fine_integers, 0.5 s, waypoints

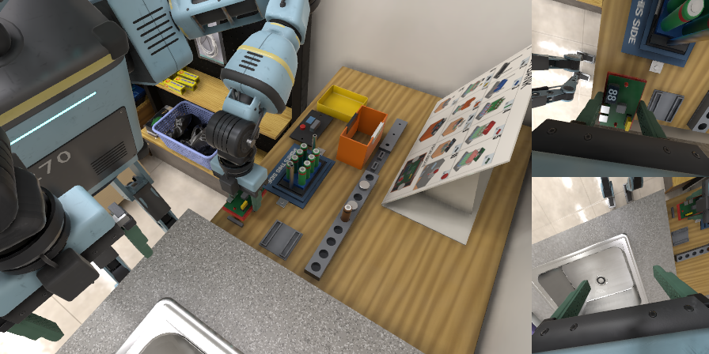R 461 -101 328, 0 0 -100, 0 100 0, 110. L 369 197 61, 0 0 -100, 99 12 0, 57. Base. Camera 701 -58 692, -42 42 -80, 76 65 -6
46113,-10100,32835,14,31409,24,11000,36891,19675,6056,20861,23421,16,5741,0,0,0

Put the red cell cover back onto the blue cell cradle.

46095,-10074,32833,15,31407,16,11000,38866,28086,13393,20771,23500,-20,4658,-3,1,0
